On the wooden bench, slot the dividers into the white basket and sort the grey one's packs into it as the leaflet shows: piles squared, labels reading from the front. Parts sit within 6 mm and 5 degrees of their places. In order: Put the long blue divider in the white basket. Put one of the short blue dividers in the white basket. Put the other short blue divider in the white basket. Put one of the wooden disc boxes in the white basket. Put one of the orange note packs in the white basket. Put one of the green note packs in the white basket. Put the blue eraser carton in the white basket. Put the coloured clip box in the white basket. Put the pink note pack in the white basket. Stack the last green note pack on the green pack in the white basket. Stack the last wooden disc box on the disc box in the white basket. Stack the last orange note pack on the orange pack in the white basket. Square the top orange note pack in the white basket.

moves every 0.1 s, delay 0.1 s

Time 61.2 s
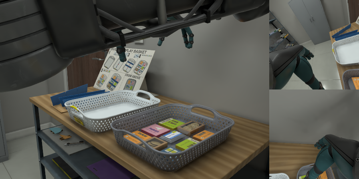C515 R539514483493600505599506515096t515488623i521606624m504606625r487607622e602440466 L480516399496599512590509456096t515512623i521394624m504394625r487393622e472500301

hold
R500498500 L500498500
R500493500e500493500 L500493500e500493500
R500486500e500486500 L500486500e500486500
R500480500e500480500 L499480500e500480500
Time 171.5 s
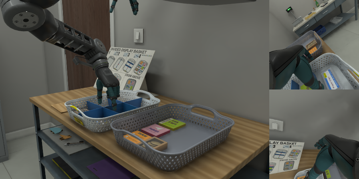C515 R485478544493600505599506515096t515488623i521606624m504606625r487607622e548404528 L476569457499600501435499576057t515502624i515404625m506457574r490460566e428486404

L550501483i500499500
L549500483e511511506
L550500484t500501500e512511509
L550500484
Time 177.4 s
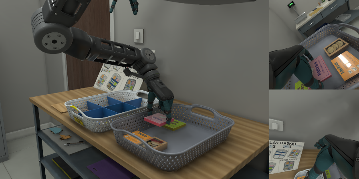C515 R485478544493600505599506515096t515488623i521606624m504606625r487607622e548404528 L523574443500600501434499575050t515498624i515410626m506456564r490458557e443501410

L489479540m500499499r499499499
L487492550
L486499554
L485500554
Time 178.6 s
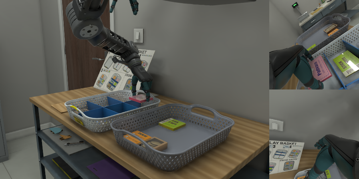C515 R485478544493600505599506515096t515488623i521606624m504606625r487607622e548404528 L508573493500600500435500576051t515498624i515410626m506455563r489457556e460492440

hold
hold
L501507501
L501515502500501500500
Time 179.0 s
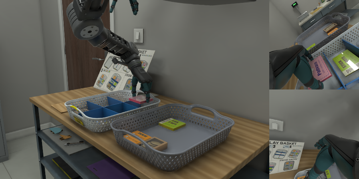C515 R485478544493600505599506515096t515488623i521606624m504606625r487607622e548404528 L508574493500600500435500576051t515498624i515410626m506455563r489457556e460493440

L502523502
L501527501
L500525500
L500519500
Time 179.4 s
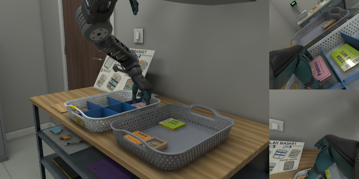C515 R485478544493600505599506515096t515488623i521606624m504606625r487607622e548404528 L508584494500600500436500576051t515498624i515410626m506455563r489457556e467495442

L500514500
L500510500t500488500i500511500
L500505500t500496500i500504500
Lt500501500i500499500
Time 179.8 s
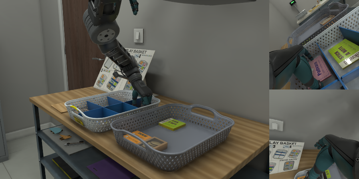C515 R485478544493600505599506515096t515488623i521606624m504606625r487607622e548404528 L508589494500600500436500577051t515499624i515410625m506455563r489457556e473497443

Lt500503500i500497500
L500500500t500503500
hold
Li500499500m500501503r500501503
Lm500501504r500502504
hold
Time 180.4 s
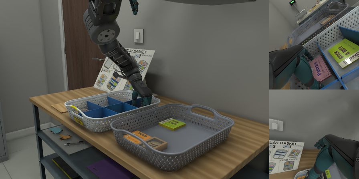C515 R485478544493600505599506515096t515488623i521606624m504606625r487607622e548404528 L508589494500600500436500577056t515502624i515407625m506456564r489458557e473497442

hold
L500492500i500499500m500500502r500500501
L500482500t500499500m500501505r501501504
L499470500m500500505r501501505
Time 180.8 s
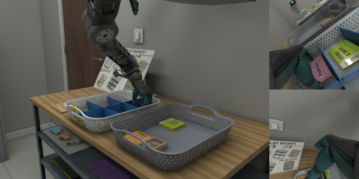C515 R485478544493600505599506515096t515488623i521606624m504606625r487607622e548404528 L508586494499600500436499576056t515502624i515406625m506456569r490459561e469496442

L501462498m500500505e472489496
L508461491r500500503e471490493
L517467480t500501500i501499500m500500502e476496489
L527481468e483504485
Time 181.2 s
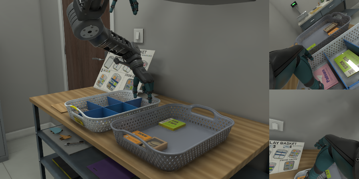C515 R485478544493600505599506515096t515488623i521606624m504606625r487607622e548404528 L512570490499600501436499576055t515501624i515405625m506456573r490460566e458493438

L533493462t500502500i500498500e491509484
L536500459e496512484
L537501459499499499500e499512486
L536501460
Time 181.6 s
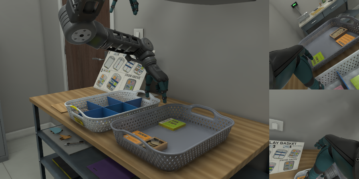C515 R485478544493600505599506515096t515488623i521606624m504606625r487607622e548404528 L527569473500600500435500576058t515503624i515403625m506456574r490460566e455497432

L534502460500499500500t500501500i500499500
L530510465
L524518473
L515521484
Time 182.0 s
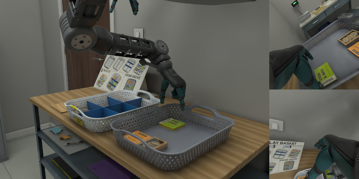C515 R485478544493600505599506515096t515488623i521606624m504606625r487607622e548404528 L539571460499600500434499575060t515504624i515402625m506456574r490460566e457501428

L506519493
L500512498
hold
hold
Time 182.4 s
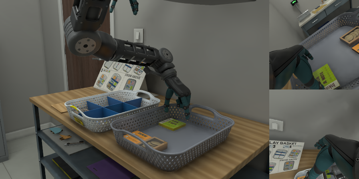C515 R485478544493600505599506515096t515488623i521606624m504606625r487607622e548404528 L541578457500600500434500575060t515504624i515402625m506456574r490460566e460505426

hold
L500507501
L499515501
L499517500
L499515499
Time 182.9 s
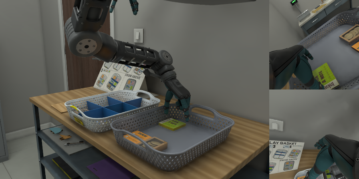C515 R485478544493600505599506515096t515488623i521606624m504606625r487607622e548404528 L541581457500600500434500575060t515504624i515402625m506456574r490460566e461505426

L500513499
L501510499
L502505498
L503502497
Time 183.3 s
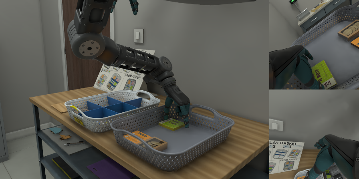C515 R485478544493600505599506515096t515488623i521606624m504606625r487607622e548404528 L541587457500600500434500575060t515505624i515402625m506456574r490460566e464507425

L505501494t500499501
L506500492t500497501
L504498494
L500496499t500496501
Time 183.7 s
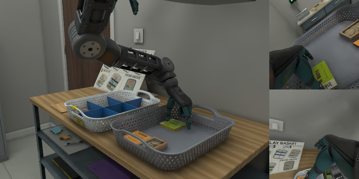C515 R485478544493600505599506515096t515488623i521606624m504606625r487607622e548404528 L543587455500600501434499575062t515506624i515402625m506456574r490460566e464507424

L494496507
L490497512t499500500
L492499510t500501499
Le499497505
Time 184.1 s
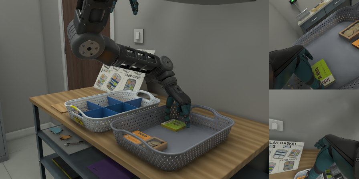C515 R485478544493600505599506515096t515488623i521606624m504606625r487607622e548404528 L541585457500600500434500575058t515503625i515402625m506456574r490460566e463507425

hold
Lt500501500
Lt500500501i500501500
hold
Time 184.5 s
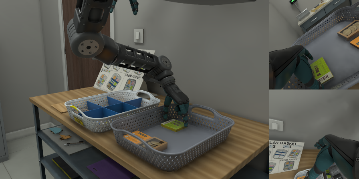C515 R485478544493600505599506515096t515488623i521606624m504606625r487607622e548404528 L541585458500600500434500575059t515504624i515402625m506456574r490460566e463506426

L500501500t500498500
L499504500t500494500i500505501m500500499r500500499
L499506500t500499500i500501500m500500501r500500501
L500508500r500500501
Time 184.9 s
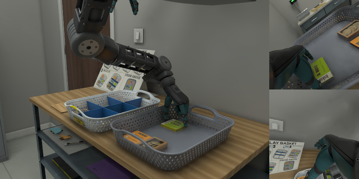C515 R485478544493600505599506515096t515488623i521606624m504606625r487607622e548404528 L540586458500600500434500575054t515500625i515405626m506456573r490460566e463506426

L500508500m500500501r500500501
L500505500
L500502500r500500499
Lt500501499
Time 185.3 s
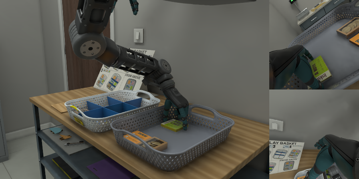C515 R485478544493600505599506515096t515488623i521606624m504606625r487607622e548404528 L540589458500600500434500575056t515502625i515404625m506456575r490460567e464507426

Lt500498499i500505500
Lt500497500
Lt500495500i500504500
Lt500494500i500499500
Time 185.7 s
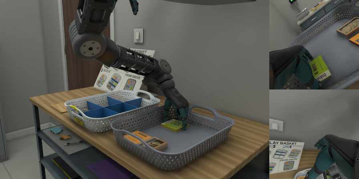C515 R485478544493600505599506515096t515488623i521606624m504606625r487607622e548404528 L540589458500600500434500575053t515500624i515408625m506456575r490460566e464507426

Li500505500m500500499
Lt500491501i500512501m500500497r500500497
Lt500487501i501518501
Lm500500497r500500497
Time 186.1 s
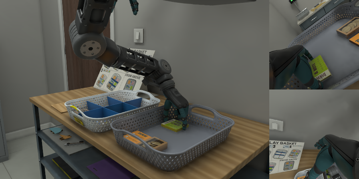C515 R485478544493600505599506515096t515488623i521606624m504606625r487607622e548404528 L540589458500600500434500575050t515498625i515410626m506456572r490460564e464507426

Lt501484500m500500497r500500497
Li501515500m500500497
Lm500500497r500500497
hold
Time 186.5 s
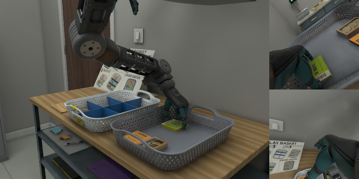C515 R485478544493600505599506515096t515488623i521606624m504606625r487607622e548404528 L540589458500600500434500575050t515498625i515410626m506456568r490460560e464507426

Lm500500497r500499497
L500496500
L500489500m500500497r500499498
L500478501
L500468500m500499498r500499499
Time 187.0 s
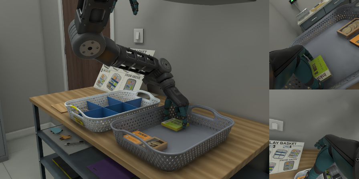C515 R485478544493600505599506515096t515488623i521606624m504606625r487607622e548404528 L541587458500600500434500576050t515498625i515410626m506456565r490459557e463506426

L496462501
L489459504
L478466509
L465481514
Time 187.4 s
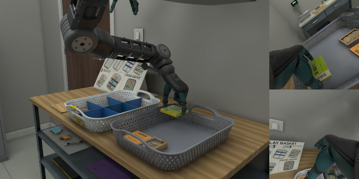C515 R485478544493600505599506515096t515488623i521606624m504606625r487607622e548404528 L537569459500600501434499575050t515498625i515410626m506455563r490458556e454501426

L455494517
L452499518e478486496
L452500518e480485497
L452499518
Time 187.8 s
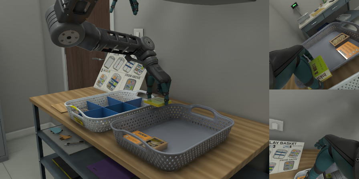C515 R485478544493600505599506515096t515488623i521606624m504606625r487607622e548404528 L521567465500600500434500575050t515498625i515410626m506455563r490458556e447497424

L452500518
L452500517
L456503516
L461508515500501500500
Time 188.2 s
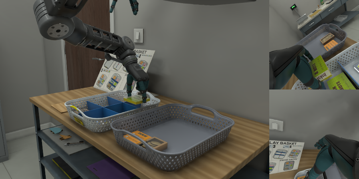C515 R485478544493600505599506515096t515488623i521606624m504606625r487607622e548404528 L498567473500600500434500575050t515498625i515410626m506455563r490458556e440491422

L473513511
L485515506
L495513502
L499507500
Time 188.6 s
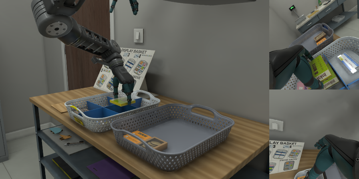C515 R485478544493600505599506515096t515488623i521606624m504606625r487607622e548404528 L488571477500600500435500576050t515498625i515410626m506455563r490458556e440491423

hold
hold
hold
L500506500
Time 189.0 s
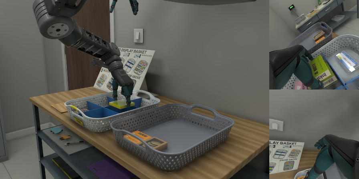C515 R485478544493600505599506515096t515488623i521606624m504606625r487607622e548404528 L488573477500600500435500576050t515498625i515410626m506455563r490458556e441492423

L500513500
L500519500
L500522500
L500520500
